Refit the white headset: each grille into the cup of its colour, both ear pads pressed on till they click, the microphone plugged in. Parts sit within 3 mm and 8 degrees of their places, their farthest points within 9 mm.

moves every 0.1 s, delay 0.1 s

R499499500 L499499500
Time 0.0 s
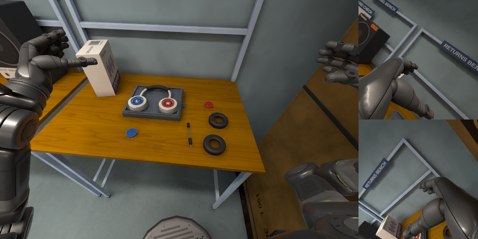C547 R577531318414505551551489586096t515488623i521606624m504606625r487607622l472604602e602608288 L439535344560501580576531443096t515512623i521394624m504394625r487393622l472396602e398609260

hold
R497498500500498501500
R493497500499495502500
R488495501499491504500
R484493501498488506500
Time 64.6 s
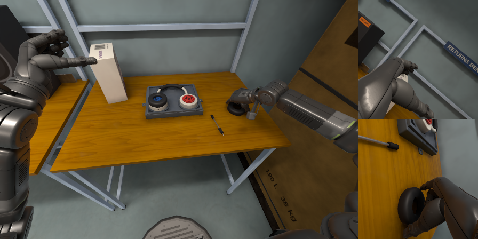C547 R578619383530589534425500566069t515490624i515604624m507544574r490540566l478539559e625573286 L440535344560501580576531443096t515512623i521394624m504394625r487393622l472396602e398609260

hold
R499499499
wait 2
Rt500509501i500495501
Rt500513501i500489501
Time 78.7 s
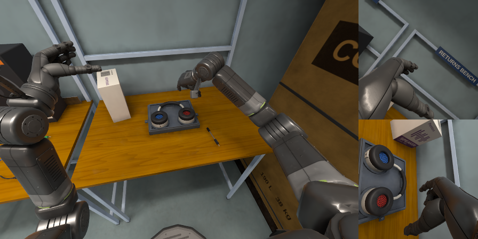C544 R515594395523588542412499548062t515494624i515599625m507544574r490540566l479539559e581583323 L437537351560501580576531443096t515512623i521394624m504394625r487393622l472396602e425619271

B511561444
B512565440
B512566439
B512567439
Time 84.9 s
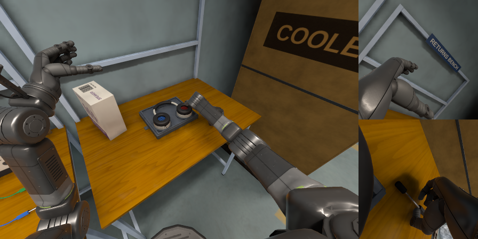C544 R557646392532590472573496569010t517530607i518565607m506544574r490541566l478539560e560598318 L438537351560501580576531443096t515512623i521394624m504394625r487393622l472396602e425619272

hold
R500500499
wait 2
Rt501504500i500496500
hold
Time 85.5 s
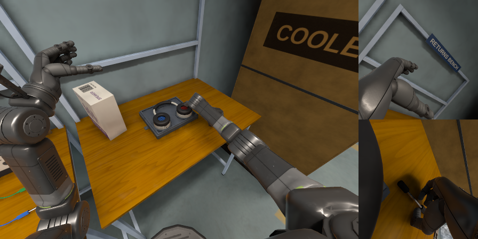C544 R556647392532591472572496569008t517530606i518564607m506544574r490541566l478539560e560598318 L438537351560501580576531443096t515512623i521394624m504394625r487393622l472396602e425619272

Ri500496500
Rt500502500i500496500
Ri500496501
Rt500502501i500496501
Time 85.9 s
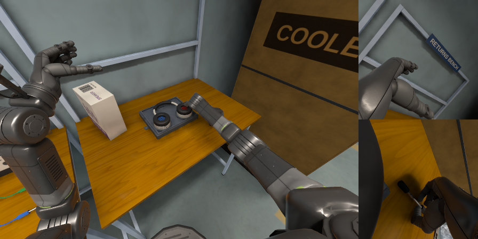C544 R556647392532591472572496569003t517534606i518560607m506544574r490541566l478539560e560598318 L438537351560501580576531443096t515512623i521394624m504394625r487393622l472396602e425619272

Rt500502500i500495500
Rt500503500i500495500
Ri500495500
Rt500503500i500496500
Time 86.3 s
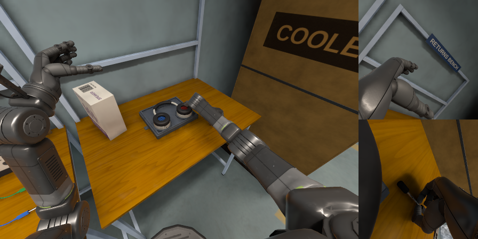C544 R556646392532591472572496569000t517537606i519555608m506543574r490541566l478539560e560598318 L438537351560501580576531443096t515512623i521394624m504394625r487393622l472396602e425619272

Rt500499500i500499500
Rt501501498i501498498m500500499r500500498l500500499
Rt501504497i501496497m500500497r500500497l501500497
hold
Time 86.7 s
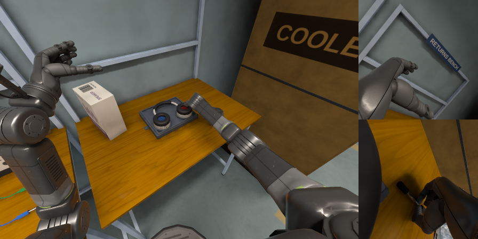C544 R556647392532591472573496569000t517537605i519553607m507544573r490541564l479539559e560598318 L438537351560501580576531443096t515512623i521394624m504394625r487393622l472396602e425619272

Ri500496499m500500497r500500497l501501497
Rm500500497r500500497l501501497
Rm500500497
Rt501504499m500500497r500500497l500500498
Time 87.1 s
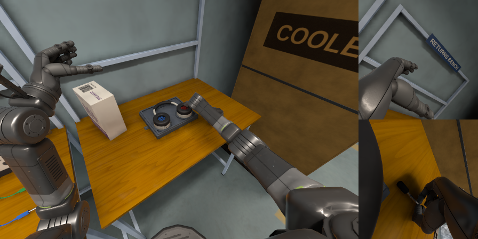C544 R556647392532591472572496569000t517537605i519553607m507544568r490540561l479540555e560598318 L438537351560501580576531443096t515512623i521394624m504394625r487393622l472396602e425619272

Rm500500497l500500498
R500499499
R499493498500499500500i501495498m500500497r500501497l500501498
R498487497500498500500
R496485496500494500500i501496498m500501497
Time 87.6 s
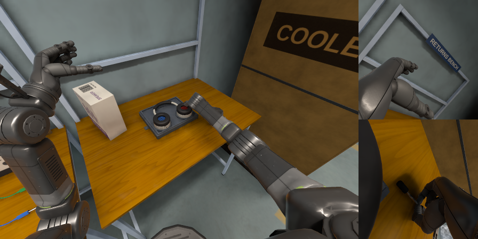C544 R556644392532591472572496570000t518537606i519552607m507544565r490541557l479541552e561598318 L438537351560501580576531443096t515512623i521394624m504394625r487393622l472396602e425619272

R493488494500489500500t500502499i500498499m500501499r499502499
R490491493500484500500m500500501r499501501l500500501
R488492491500481500500m500500503r500500502l500500502e521508492
R486493490500480500500r500499503e522507492
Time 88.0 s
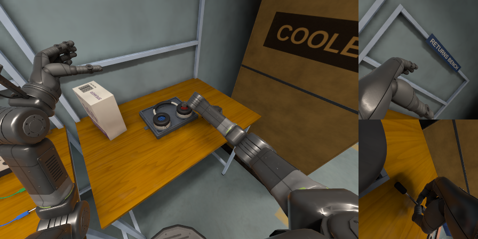C544 R553641390536591478560496580000t517537606i519553608m507544564r490542557l478541552e565600316 L438537351560501580576531443096t515512623i521394624m504394625r487393622l472396602e425619272

R486493489500479500500m500500502
R485494489500479500500
R485494489500479500500
R485496489500479500500
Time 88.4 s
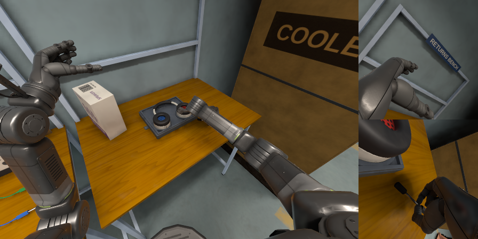C544 R547638386541591491531496595000t517537606i519553608m507544566r490541560l478541554e575603312 L438536351560501580576531443096t515512623i521394624m504394625r487393622l472396602e425619272

R485496489500479500500
R485496489500479500500
R485496489500479500500
R486496489500479500500
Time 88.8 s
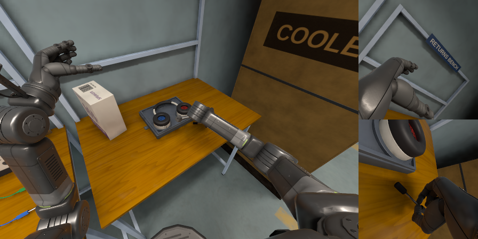C544 R541637383543590503502495600000t517537606i519553608m507544567r490541560l478541554e581604309 L438536351560501580576531443096t515512623i521394624m504394625r487393622l472396602e425619272

R486496489500479500500
R486496489500479501500
R486497489500479501500e517495495
R486497489500479500500
